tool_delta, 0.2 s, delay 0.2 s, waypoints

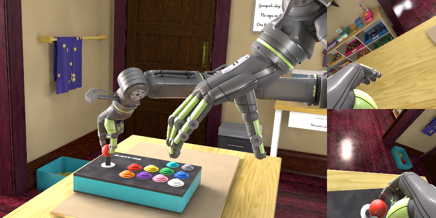R -137 346 982, 0 100 -1, -55 1 83, 18, tips 15 25 124, 16 70 126, 7 45 63, -10 42 56, -22 42 51. L 85 169 500, 0 100 0, 100 0 -8, 96, tips 15 12 123, 21 -106 124, 4 -106 125, -13 -107 122, -28 -104 102. Base. Camera 461, 1 23 97, 100 -5 0

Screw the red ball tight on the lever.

R500500501501500421505t500496500i500504500m500500500r500499500l501499501 L501500500500500500500 B500500501
